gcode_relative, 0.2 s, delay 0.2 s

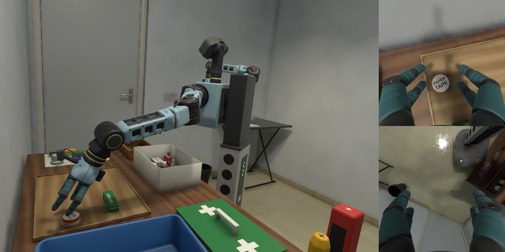R 262 -393 329, 0 0 -100, 0 100 0, 112, tips 19 -66 131, 19 66 131, -19 66 131, -19 -66 131. L 112 848 77, 36 37 -86, 72 -69 1, 62, tips 19 39 131, 19 -39 131, -19 -39 131, -19 39 131. Base. Camera -465 1237 439, 46 -87 -19, -87 -48 8

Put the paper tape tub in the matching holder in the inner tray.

T2 G91 G1 X0.3 Y0.3 Z0.4 A0.0 B0.0 C0.0 S62.1
